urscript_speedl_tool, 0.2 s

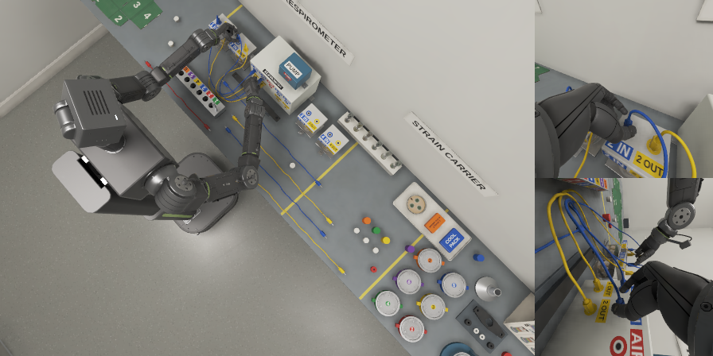R -53 1314 615, 41 67 62, -66 -25 71, 12, tips 13 22 104, 13 57 106, 6 36 62, -8 33 55, -18 33 50. L -139 1281 823, 69 73 -1, -1 0 -100, 13, tips 13 -22 104, 13 -57 105, 6 -37 62, -8 -34 56, -17 -33 50. Base. Camera 1428, 0 99 14, 100 0 0

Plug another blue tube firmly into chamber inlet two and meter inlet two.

speedl(in_tool([0.000, 0.000, 0.000, -0.01, -0.01, 0.00]), a=5) # right
rq_move(238) # right
set_thumb([-0.004, 0.020, -0.002]) # right
set_index([0.007, -0.030, 0.000]) # right
set_middle([0.000, 0.000, 0.000]) # right
set_ring([0.000, 0.000, 0.000]) # right
set_little([0.000, 0.000, 0.000]) # right
speedl(in_tool([0.000, 0.000, 0.000, 0.00, 0.00, 0.00]), a=5) # left
rq_move(230) # left
set_thumb([0.002, -0.024, 0.000]) # left
set_index([0.000, 0.014, 0.000]) # left
set_middle([0.000, 0.000, 0.000]) # left
set_ring([-0.005, 0.000, -0.005]) # left
set_little([0.000, 0.000, 0.000]) # left
set_base([0.000, 0.000, 0.00])
